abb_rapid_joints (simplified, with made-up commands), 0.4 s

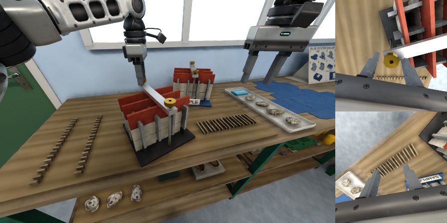R joints 123 32 -98 76 -65 107 -135, 476 -182 1104, 0 0 -100, -1 100 0, 50. L joints 120 26 -106 63 116 -100 137, 531 184 1064, 0 -1 -100, -98 -20 0, 50. Torso joints 324. Base. Head 10 36. Camera 127 15 1214, 80 14 -58, 17 -99 0
T_ROB_R: MoveAbsJ [123.5,32.1,-97.5,75.6,-64.9,106.8,-135.4], v10, fine, tool0;
T_ROB_R: g_MoveTo 49.9;
T_ROB_L: MoveAbsJ [120.4,25.9,-106.4,63.1,115.7,-100.0,137.2], v10, fine, tool0;
T_ROB_L: g_MoveTo 50.5;
Set_torso [324.3];
Set_base [0.0,0.0,0.0];
Set_head [9.6,35.5];

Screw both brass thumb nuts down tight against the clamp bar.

T_ROB_R: MoveAbsJ [125.4,28.3,-97.3,76.9,-61.6,106.1,-130.1], v150, fine, tool0;
T_ROB_L: MoveAbsJ [119.3,25.8,-103.8,62.6,113.6,-101.8,120.4], v30, fine, tool0;
Set_base [0.0,-0.1,0.0];
Set_head [9.5,35.5];
